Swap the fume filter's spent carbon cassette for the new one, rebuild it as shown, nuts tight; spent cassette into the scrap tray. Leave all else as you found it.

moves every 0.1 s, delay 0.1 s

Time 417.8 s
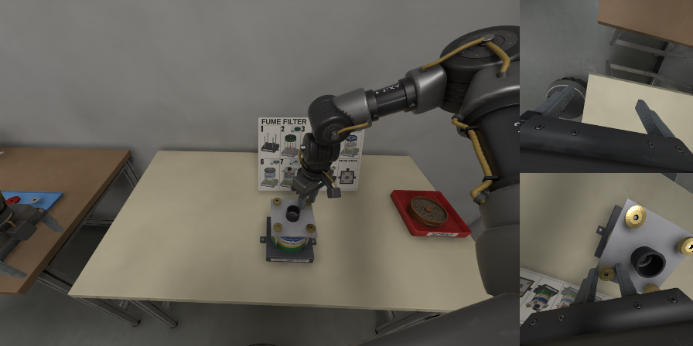C544 R536630351500600500425500434033e587529339 L359630312500600500505500600110e348540257

R500499500500435501500
R500500500500435501500
R501500500500434500500
R500500500500435500500e499502501
R499500500500435500500
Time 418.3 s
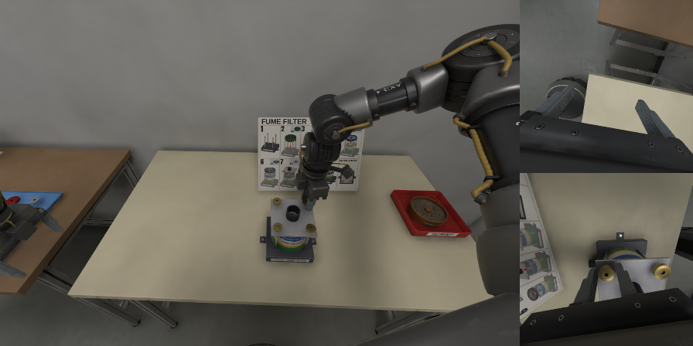C544 R536630351500600500526500404033e587529339 L358630312500600500505500600110e348540256

R500500500500435500500
R501500500500439500480
R500500500500459500500
R500500500500482500500
hold
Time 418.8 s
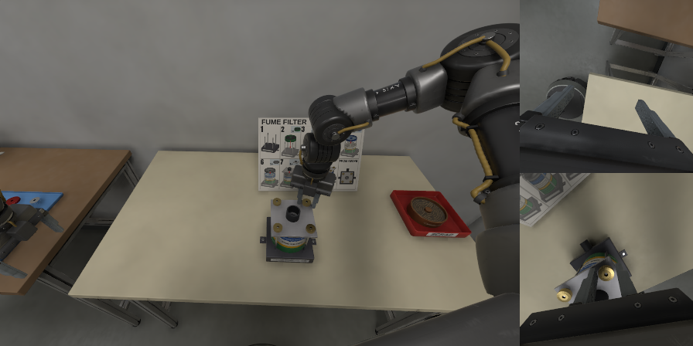C544 R536630351500600500595500469032e587529339 L358631312500600500505500600110e348540257

hold
hold
R500500500500504500500
R500500500500525500500
R500500500500547500500e502503500
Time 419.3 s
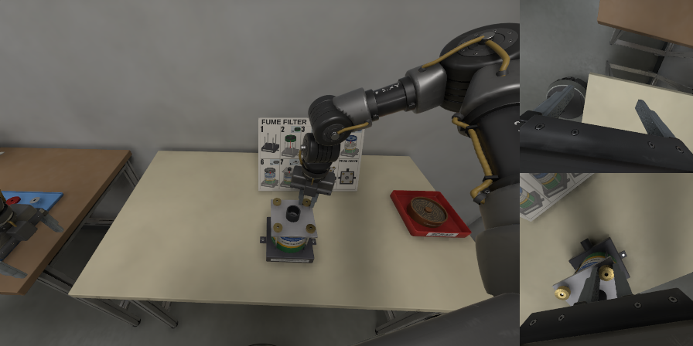C544 R536630351500600500595500468024e586529339 L359631312500600500505500600110e348540257

R500500500500562500500
R500500500500564500500
R500500500500566500500
R500500500500565500500e503505501
R500500500500566500500
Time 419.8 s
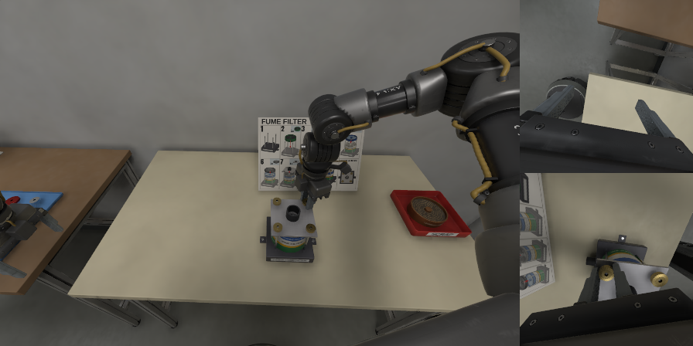C544 R536630351500600500522500402024e588531339 L359630312500600500505500600110e348540256

R500500500500565500500
R500500500500565500500
R500500500500566500500e503504500
R500500500500565500500
R500500500500565500500
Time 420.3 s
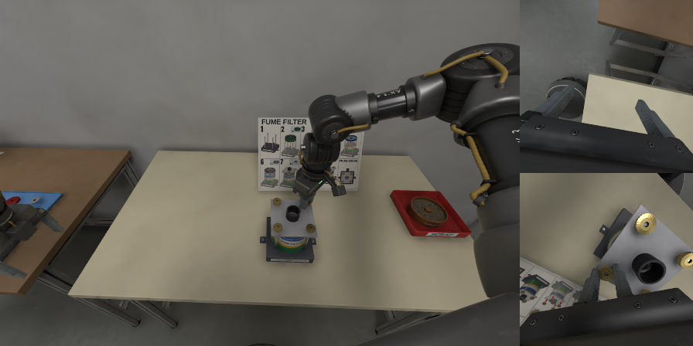C544 R536630351500600500423500437024e589535340 L358630312500600500505500600110e348540257

R500500500500565500500
R500500500500566500500e501506501
R500500500500566500500
R500500500500566500500e501503500
R501500500500566500500e498495499
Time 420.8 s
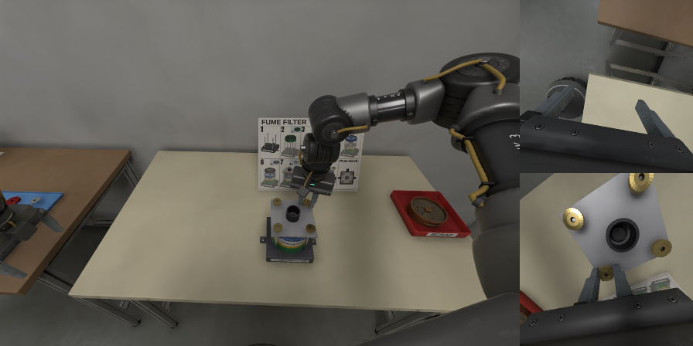C544 R536631350500600500408500539024e590538340 L359631312500600500505500600110e348540257

R501500500500567500500
R500500500500567500500e499498500
R500500500500567500500
R500500500499567500500
R500500500499566500500e499497500
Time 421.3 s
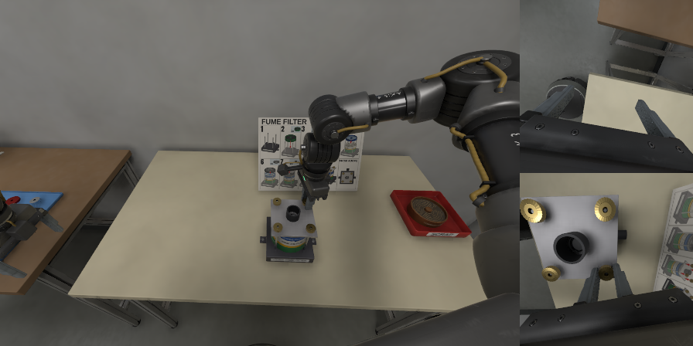C544 R536630351500600500493500600025e590537340 L359630312500600500505500600110e348540257

R501500500500567500500
R500500500500567499500e500497500
R500500500500567500500
R500500500500563500500
R501500500500542500500
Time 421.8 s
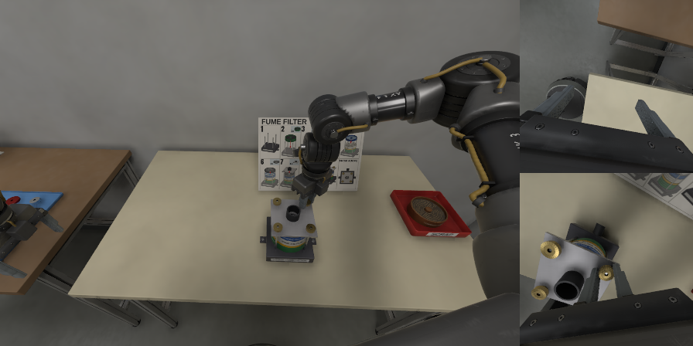C544 R536630351500600500586500552025e590537340 L359630312500600500505500600110e349540257

R500500500500520500500
hold
hold
R500500500500500500513
hold
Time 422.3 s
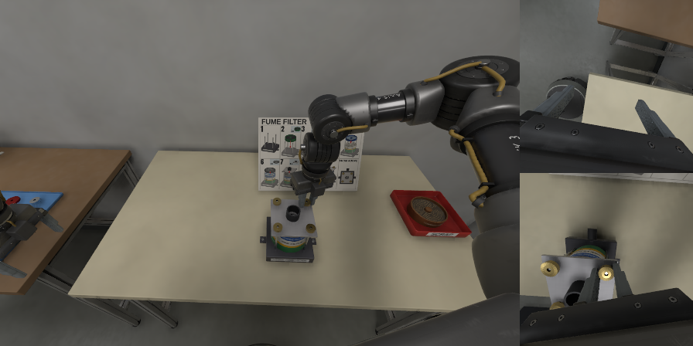C544 R536630351500600500596500527025e591539340 L359630312500600500505500600110e348540257

hold
hold
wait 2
R500488500e500489498
R501475500500500500522e500477495
R501457501500498500500e501459490
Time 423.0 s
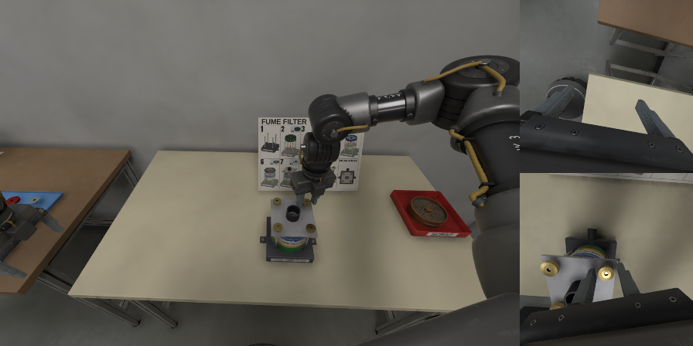C544 R536629350500600500596500527038e591538340 L359630312500600500505500600110e348540256

R502447500500495500500e501451485
R503439502500493500500e503450481
R507439504500493500500e504451477
R515441510500493500500e508457476
R524448516500492500500e512467477
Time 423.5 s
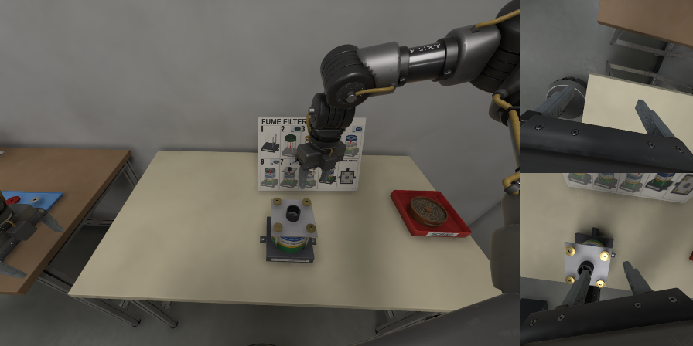C544 R537604352500600500594500535060e593516332 L359630312500600500505500600110e349540257

R536466524499492500500e515479481
R545484532499493500500e515487485
R547498533500494499500e514496491
R542503530501494499500e511503496
R531507522500495499500e508507500
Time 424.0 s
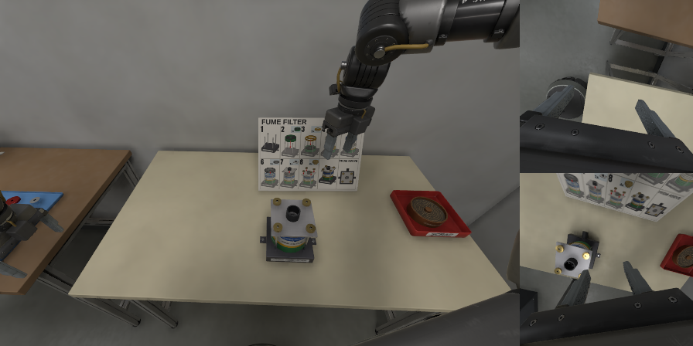C544 R554589363499600500589501546060e599506323 L358630312500600500505500600110e348540257

R520509514500497499500e505507502
R510510506e504508503
R504509502501499500500e504509503
R501506501
R500505500
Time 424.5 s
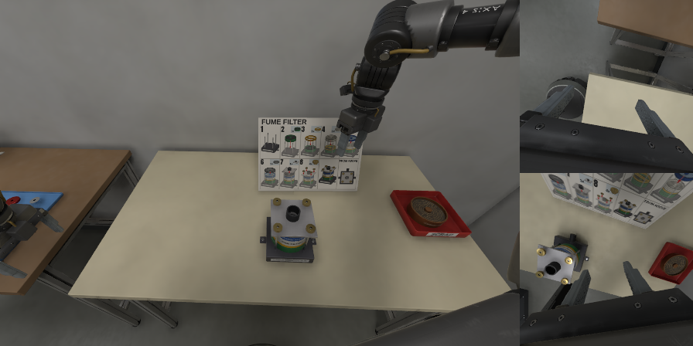C544 R563593370500600500586500551060e603510324 L359631312500600500505500600110e349540257

hold
hold
hold
hold
hold
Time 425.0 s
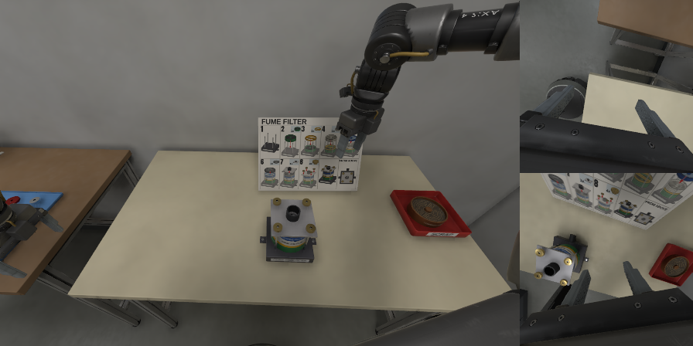C544 R563594370500600500586500551060e603510324 L359630312500600500505500600110e348540257

hold
hold
hold
hold
hold
